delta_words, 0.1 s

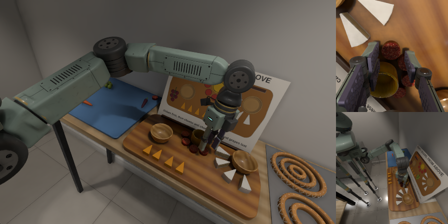R 197 361 348, 0 100 0, -87 0 -50, 37. Base. Camera 435, 10 58 81, 99 -16 0

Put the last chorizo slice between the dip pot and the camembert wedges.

R left 21 up 17 away 10 tipaway 1 ccw 2 close 1 B500500500
